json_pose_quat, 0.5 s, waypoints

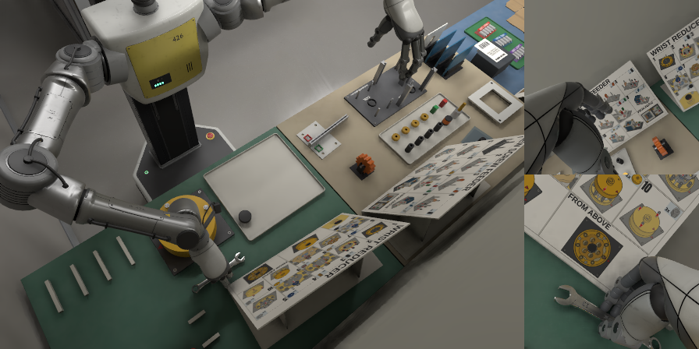R 696 -209 18, 4 0 -100, 100 -3 4, 12, tips 16 36 134, 25 64 136, 7 64 135, -11 46 60. L 591 382 405, 0 0 -100, -100 0 0, 104, tips 9 10 133, 25 -112 135, 7 -113 135, -11 -113 131. Base. Camera 915 -279 1025, -35 31 -88, 60 80 4
{"right": {"position": [0.696, -0.209, 0.018], "rotation": [0.016, 0.716, 0.698, 0.014], "gripper": 0.012, "thumb": [0.016, 0.036, 0.134], "index": [0.025, 0.064, 0.136], "middle": [0.007, 0.064, 0.135], "ring": [-0.011, 0.046, 0.060]}, "left": {"position": [0.591, 0.382, 0.405], "rotation": [0.001, 0.707, -0.707, -0.001], "gripper": 0.104, "thumb": [0.009, 0.010, 0.133], "index": [0.025, -0.112, 0.135], "middle": [0.007, -0.113, 0.135], "ring": [-0.011, -0.113, 0.131]}, "base": [0.000, 0.000, 0.000]}

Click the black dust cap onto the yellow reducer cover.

{"right": {"position": [0.696, -0.209, 0.019], "gripper": 0.023, "thumb": [0.015, 0.031, 0.134], "index": [0.025, 0.070, 0.136], "middle": [0.007, 0.070, 0.135], "ring": [-0.011, 0.043, 0.067]}, "left": {"position": [0.591, 0.381, 0.405], "rotation": [0.000, 0.707, -0.707, 0.000]}, "base": [0.000, 0.000, 0.001]}
